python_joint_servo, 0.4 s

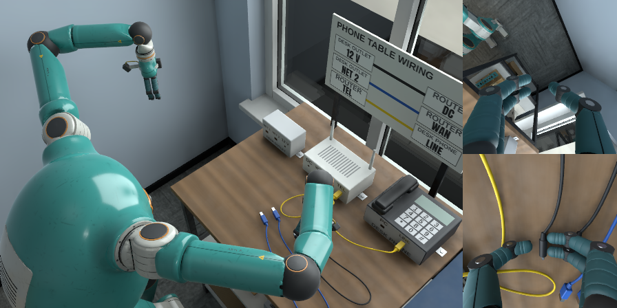R joints 102 85 -79 102 95 -77 -141, 517 -331 -1, 1 1 -100, -100 -2 -1, 20, tips 0 -19 129, 12 18 131, -12 18 131. L joints 138 103 -100 115 -72 89 94, 437 365 134, 0 -1 -100, 56 83 -1, 28, tips 0 23 146, 12 -22 147, -12 -22 146. Torso joints 362. Base. Camera -47 -783 1175, 37 54 -76, 78 -62 -7
right.servo_j([1.773, 1.485, -1.373, 1.785, 1.659, -1.349, -2.455])
right.gripper.move(0.020)
right.move_thumb(0.000, -0.019, 0.129)
right.move_index(0.012, 0.018, 0.131)
right.move_middle(-0.012, 0.018, 0.131)
left.servo_j([2.400, 1.802, -1.746, 2.001, -1.255, 1.549, 1.632])
left.gripper.move(0.028)
left.move_thumb(0.000, 0.023, 0.146)
left.move_index(0.012, -0.022, 0.147)
left.move_middle(-0.012, -0.022, 0.146)
torso.move(0.362)
base.move(0.000, 0.000, 0.000)

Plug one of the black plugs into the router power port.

right.servo_j([1.770, 1.485, -1.374, 1.786, 1.656, -1.345, -2.454])
right.gripper.move(0.013)
right.move_thumb(0.000, -0.015, 0.129)
right.move_index(0.012, 0.014, 0.131)
right.move_middle(-0.012, 0.014, 0.131)
left.servo_j([2.400, 1.801, -1.746, 2.001, -1.255, 1.550, 1.633])
left.move_thumb(0.000, 0.024, 0.146)
left.move_index(0.012, -0.022, 0.146)
